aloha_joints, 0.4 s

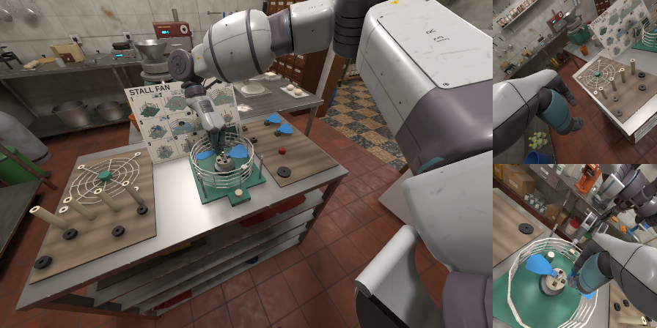R joints 144 37 -122 92 -43 96 45, 662 -202 132, 0 4 -100, -100 5 0, 2, tips 22 43 153, 24 74 155, 9 56 78. L joints 90 85 -35 116 93 -74 9, 620 439 283, 1 -1 -100, -93 38 -1, 18, tips 21 -31 153, 23 -84 155, 9 -54 93. Torso joints 363. Base. Head -33 45. Camera 226 -44 496, 60 -39 -70, -54 -84 0
[1.564, 1.490, -0.610, 2.032, 1.617, -1.292, 0.156, 0.15, 0.021, -0.031, 0.153, 0.023, -0.084, 0.155, 0.009, -0.054, 0.093, 2.519, 0.654, -2.130, 1.598, -0.759, 1.679, 0.790, 0.01, 0.022, 0.043, 0.153, 0.024, 0.074, 0.155, 0.009, 0.056, 0.078, 0.363, 0.000, 0.000, 0.000, -0.576, 0.780]

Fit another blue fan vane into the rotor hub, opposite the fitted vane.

[1.564, 1.491, -0.610, 2.031, 1.617, -1.292, 0.156, 0.15, 0.022, -0.031, 0.153, 0.023, -0.085, 0.155, 0.009, -0.054, 0.093, 2.498, 0.672, -2.139, 1.595, -0.735, 1.617, 0.859, 0.00, 0.024, 0.055, 0.150, 0.026, 0.062, 0.151, 0.009, 0.056, 0.078, 0.363, 0.000, 0.000, 0.000, -0.575, 0.780]
